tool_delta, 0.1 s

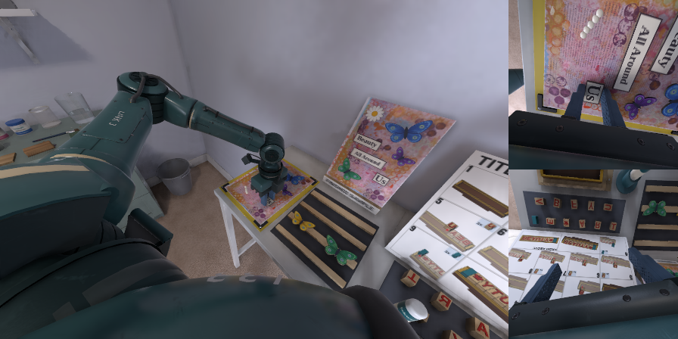R 437 212 80, 0 100 0, -85 0 53, 110. L 46 463 352, 0 100 -1, 75 0 66, 27. Base. Camera 481, 0 68 73, 100 0 0

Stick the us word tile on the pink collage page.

R500500500 L500500501500500500510 B500500500
